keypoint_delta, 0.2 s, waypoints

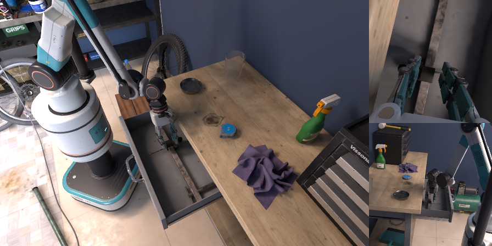R -76 807 570, 16 94 -31, -89 0 -46, 46. Camera 873, 0 77 64, 100 1 0

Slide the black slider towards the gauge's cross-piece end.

R500513501
